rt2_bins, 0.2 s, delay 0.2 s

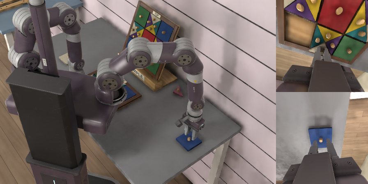R 167 -536 55, 0 0 -100, -50 -86 0, 32. L 260 59 52, 0 0 -100, -45 -90 0, 13. Base. Camera -965 -590 1389, 69 19 -69, 28 -96 1

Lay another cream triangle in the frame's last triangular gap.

0 128 130 122 128 128 128 169 128 127 125 128 128 130 255 128 128 128
